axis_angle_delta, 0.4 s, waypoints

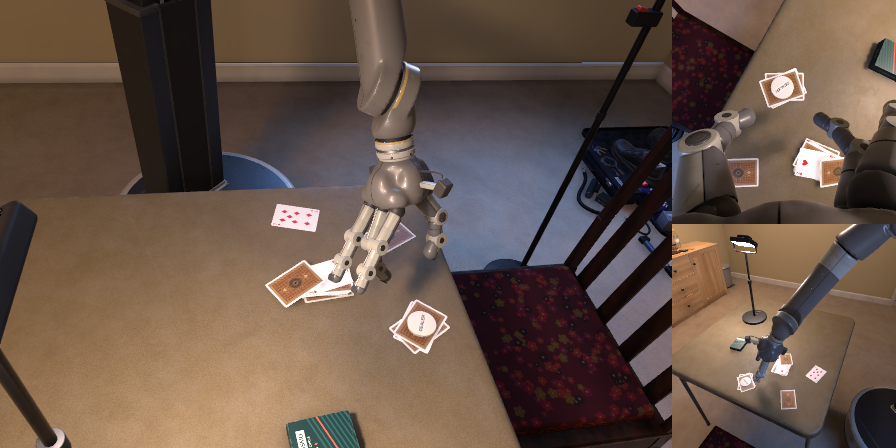R 770 -265 818, 43 -20 -88, -32 -94 5, 80, tips 0 -51 174, 30 124 157, 0 52 177, -30 124 157. Camera 965 -848 1479, -36 61 -71, 81 58 9

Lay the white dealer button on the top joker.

position: -4.3 1.5 2.9; rotation: 0.53 -0.84 0.10 3.4; gripper: 11.9; thumb: 0.0 -2.1 0.2; index: 0.0 0.1 0.0; middle: 0.0 1.9 0.1; ring: 0.0 0.0 0.0
